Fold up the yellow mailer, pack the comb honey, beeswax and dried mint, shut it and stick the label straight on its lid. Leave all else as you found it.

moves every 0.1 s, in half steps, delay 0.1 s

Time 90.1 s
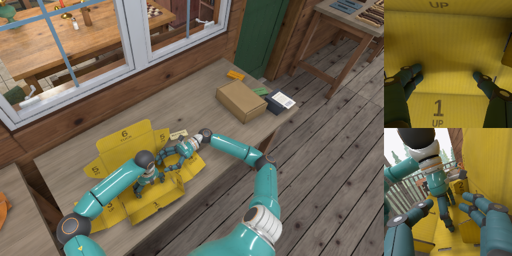C552 R478724376421506439443526578052t500463645i512535646m488529647e591731380 L465747359500600500583500555098t500558646i512442647m488443647e420690300

Rm500505500
R499508502m500506500
R500514500498502499500m500506500 Lt500497501
R502518496498504499500m500506500 Lm500502501
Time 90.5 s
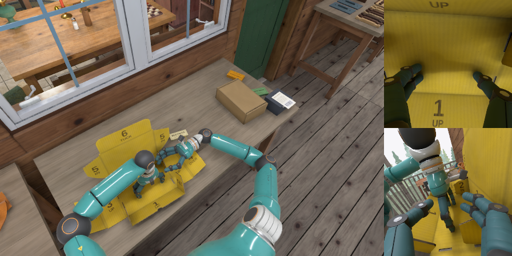C552 R478724375421506440443526578053t500463645i512535646m488532647e592731380 L465747359500600500583500555098t500558646i512442647m488443647e420690300

R505520494497506496500m500507500
R508520493497506496500m500508500 Lt500498501
R506518496
R504520495495502497500m500507500 Lm500501501
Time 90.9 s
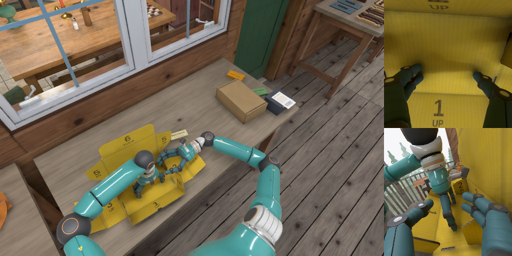C552 R479725373418507443446525580055t500463645i512535646m488535646e595731378 L465747359500600500583500555098t500558646i512442647m488444647e420690300

R503520499495502497500
Lt500498500
hold
Lm500500501
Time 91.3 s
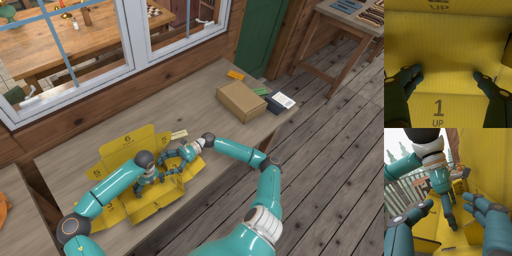C552 R480725373418506443446523581056t500463645i512535646m488537646e596731378 L465747359500600500583500555098t500558645i512442647m488444647e420690300

Rm500503500 L498500504500500500500t500494500i500504500m500504500
R501520503m500502500 L496494500497500501500t500487500i500512500m500511500
L493482497
L493452492498500504500i500512500m500510500
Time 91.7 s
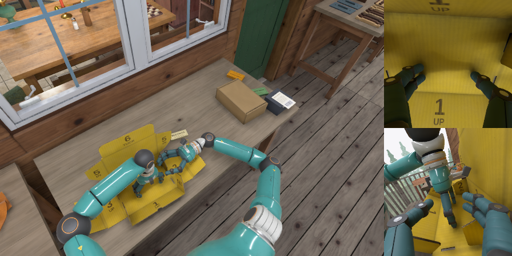C552 R479725373418507443446523581055t500463645i512535646m488536647e596731378 L464745359499600499583501555079t500548645i512451647m488452647e420689300

L495424491t500496500i500512500m500511500
L512420484500502500500t500497500i500512500m500511500
R502518501 L532432475t500495500i500512500m500512500
L551450467502500496500t500493500i500512500m500512500
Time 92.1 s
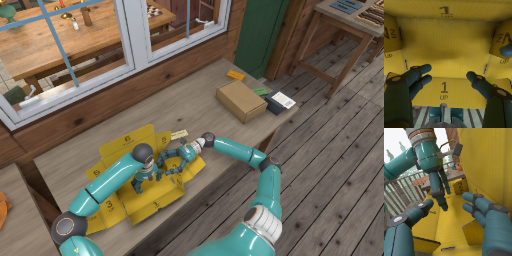C552 R479725373418507443446523581055t500463645i512535646m488536647e596731378 L467729354498600499584502554063t500544645i512464647m488464647e420680298

L563468459503500495500t500489500i500512500m500513500
Rm500503500 L569488453505500489500t500488500i500512500m500513500
L573504448509500485500t500488500i500511500m500508500
Rm500502501 L571512447510500483500t500488500i500505500m500506500e484506488
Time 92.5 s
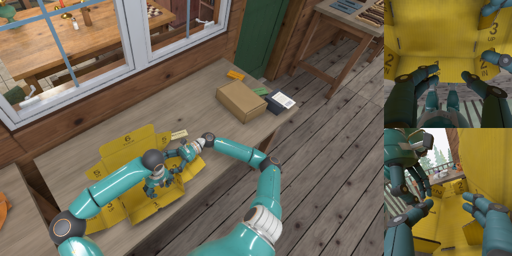C552 R480725373418507443446523581055t500463645i512535646m488536647e596731378 L481725344505600504584493554036t500531646i512477647m488478647e419679297

L568518448510500483500t500488500i500505500m500504500e490508493
L558538461508500482500t500489497i500510497m500511497e488524497
L543558474508500484500t500498500i500502500m500502500
L525560490506500487500t500494498i500505498m500505498
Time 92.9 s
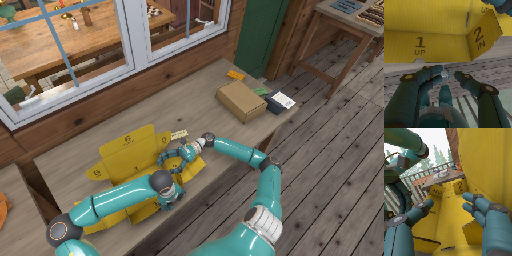C552 R480725373418507443446523581055t500463645i512535646m488536647e596731378 L494733335517598512582479553016t500519644i512485645m488485646e417683296

L510548502505500489500t500500501i500497501m500497501
Rm500502499 L496518518t500500501
L482490529
L478478534
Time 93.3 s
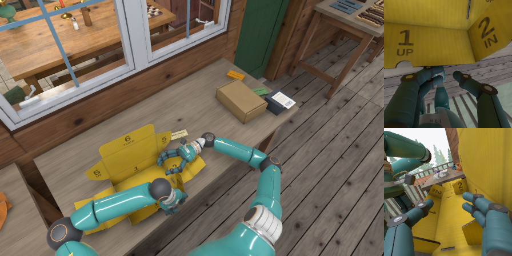C552 R480725373418507443446523581055t500463645i512535646m488535647e596731378 L494737338522597514581474553019t500519645i512483646m488483647e415688295

L476478537
L474484541
L475490539i500499501
L478494532
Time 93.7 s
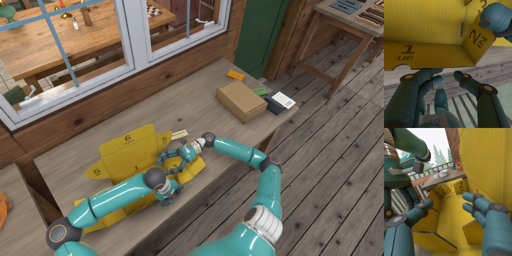C552 R480725373418507443446523581055t500463645i512535646m488536646e596731378 L489733345522597514581474553019t500519645i512482646m488483647e415687295

L484498525
L491500515
hold
hold
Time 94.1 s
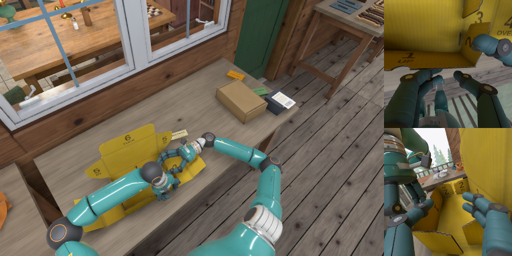C552 R480725373418507443446523581055t500463645i512535646m488536646e596731378 L487732348522597514581474553020t500519645i512482647m488483647e416687296

Li500500499
R503522499496500498500m500501500
R504526497502500501500
R502528496506500505500
R502528496509500509500
R504528497511500510500
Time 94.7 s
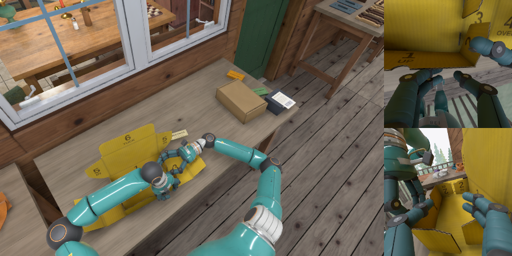C552 R480726373417507444445514583055t500463645i512535646m488536646e597733377 L487732348522597514581474553020t500519645i512482646m488483647e416687296

R503526499513500510500m500501501
R501526498513500510500
R501524498513500510500 L498502504i500501501
R501522498510500507500
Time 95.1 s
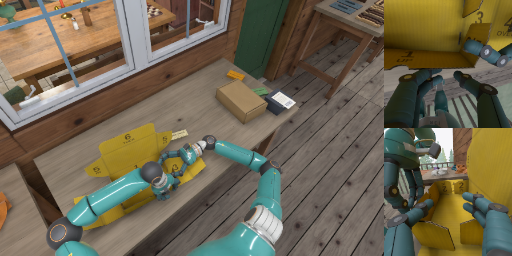C552 R480729372417507445445496583056t500463645i512535646m488538647e597736375 L487733348522597514581474553020t500519645i512481646m488483647e416687296

R501522498506500505500
Li500502500
Rm500498499
Rt500498500m500497499
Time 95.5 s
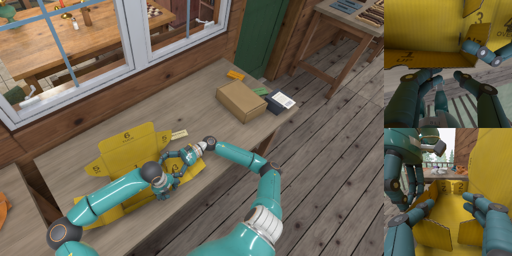C552 R480729372416507446445491583055t500465645i512535646m488538647e597737375 L487733348522597514581474553020t500519645i512482647m488483647e416687296

Rt500497500 Li500501499
L498498499t500503500i500497499m500496500
R500524500m500498500 L488486488500502500500
Rt500497500 L474472475500506500500i500496500
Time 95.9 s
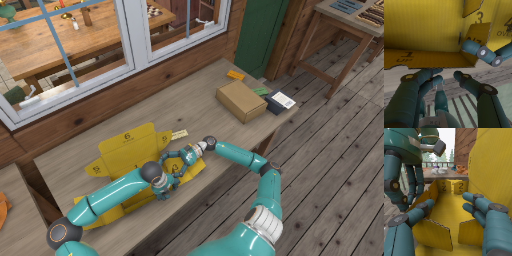C552 R481729372416507446445492583054t500464645i512535646m488536646e597736375 L487732348522597514581474553022t500520645i512482646m488481647e415686294

L452464460500506500500
L434464452501506498500
R499524497t500497500 L418474448502504496500e442494416
Rt500497501 L408486450502502496500e440502406
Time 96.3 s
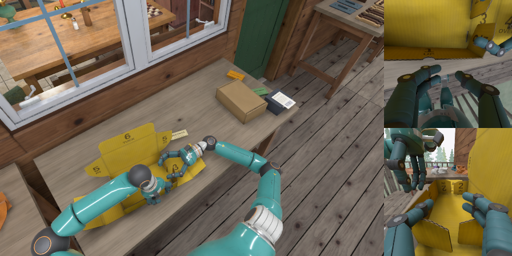C552 R480729372416507446445492583055t500464645i512535646m488535646e597737375 L475725339523596514583473549026t500522645i512479646m488479647e404684281

L403492452502500496500e448506403
R501522498t500497501 L403494452500500496500e455510402
L406494451500500496500e465504400
L405494453503500495500
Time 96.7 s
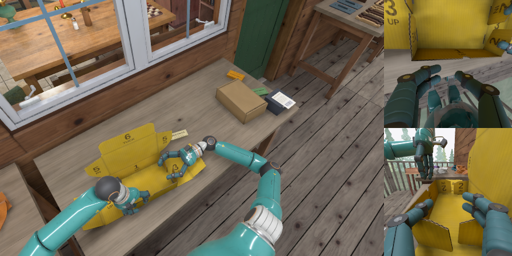C552 R481729372416507446445493583056t500462646i512535646m488535646e597736375 L455723328526595516582469548026t500522645i512479646m488479647e394685259

L404494455503500495500
L402496459502500496500
L402508478501500498500
Rt500499499 L402522498499500497500
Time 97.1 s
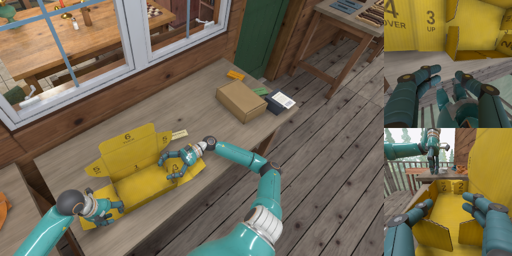C552 R481729372416507446445493583056t500462646i512535646m488535646e597736375 L434721319530594518581465547026t500522645i512479646m488479647e391687240

L401532513499500497500
L399534517501500498500
R500522500t500499500 L398536519
L403536519503500499500e498510510
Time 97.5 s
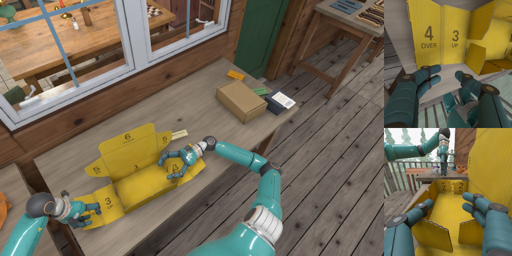C552 R481729372416507446445493583055t500463645i512535646m488535646e597736375 L412728321532593518580463547026t500522645i512479646m488479647e390691239

L419544517504500495500e499514506
Rm500499501 L439548513505500494500
L467548509506500492500
Rt500499501 L489540504506500492500
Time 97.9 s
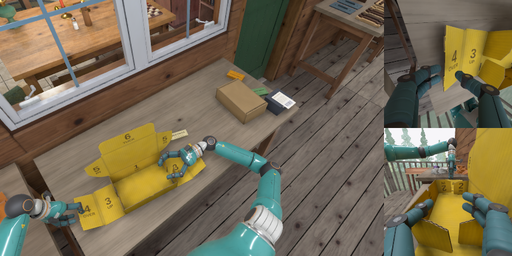C552 R481729372416507446445492583055t500463645i512535646m488536647e597736375 L397737325536591521579458546026t500522645i512479646m488479647e390695240

Rm500499500 L499522502
L499508502501498498500
hold
Rt500498500
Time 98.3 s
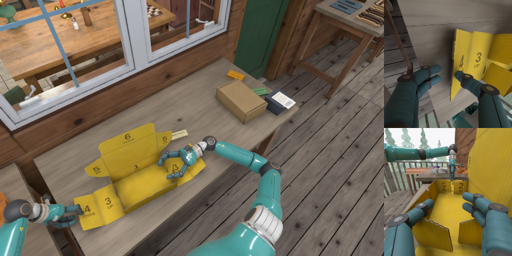C552 R481729372416507446445492583055t500464646i512535646m488536647e597736375 L397741325539589523577455545026t500522645i512479646m488479647e390697239

Rm500499499 L502502501501500498500
L504508502503500495500
L508514506507500490500
L518508513509500485500
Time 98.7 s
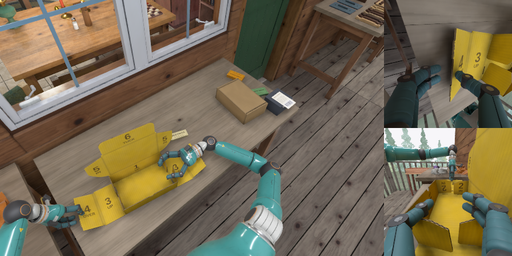C552 R481729372416507446445492583055t500464646i512535646m488535646e597736375 L397742325542588524575452544026t500522645i512479646m488479647e390698239

L526496519509500485500
L528478520508500488500
L529464518503500493500
L532458522500500500500
